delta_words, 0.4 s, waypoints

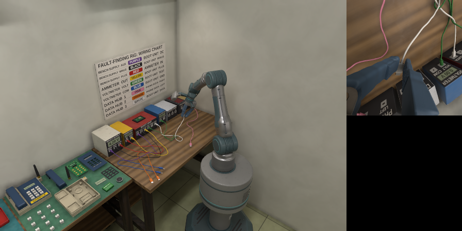R 66 1002 1697, -35 94 -3, -93 -35 -9, 13. Base. Camera 1087, -1 51 86, 100 1 0

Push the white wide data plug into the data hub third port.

R left 15 down 11 away 67 ccw 39 tipleft 1 close 6 B500500500
